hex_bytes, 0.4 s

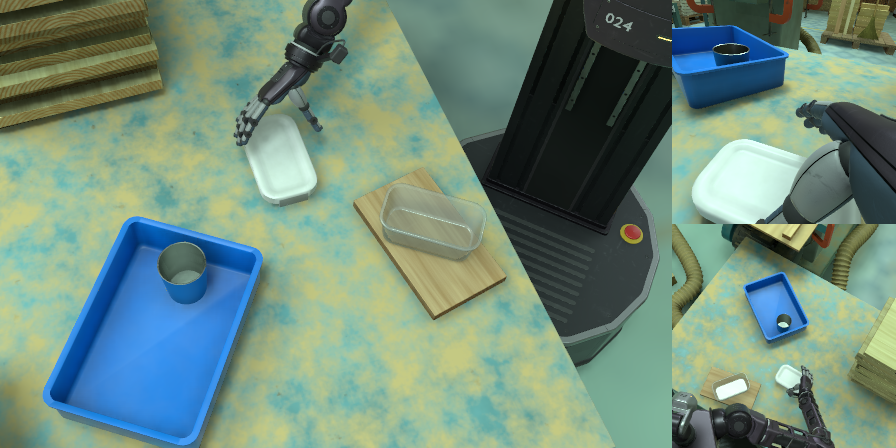R -28 1108 817, 17 81 -56, -94 -3 -34, 81, tips 11 -16 101, 21 111 91, 3 115 97, -13 114 89, -32 104 71. Camera 1719, 4 86 51, 100 -5 0

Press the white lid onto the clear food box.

75D86797F7EA6EC80F000800800800800800800800800800800800800800800800
